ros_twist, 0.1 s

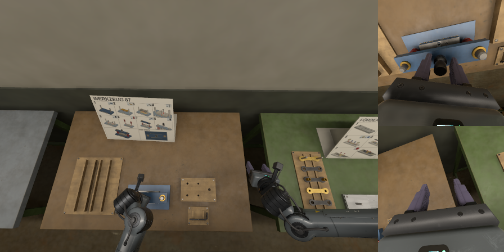R 302 -302 226, 62 -10 -78, -16 -99 0, 58. L 170 217 127, 0 -1 -100, -38 -92 1, 43. Base. Head 0 69. Camera 216 0 953, 36 0 -93, 0 -100 0

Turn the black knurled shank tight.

right_twist: {linear: {x: 0.000, y: 0.000, z: 0.000}, angular: {x: 0.00, y: 0.00, z: 0.00}}
right_gripper: {position: 0.058}
left_twist: {linear: {x: 0.004, y: 0.003, z: -0.004}, angular: {x: 0.00, y: 0.00, z: 0.00}}
left_gripper: {position: 0.043}
cmd_vel: {linear: {x: 0.000, y: 0.000}, angular: {z: 0.00}}
head: {pan: 0.00, tilt: 0.00}
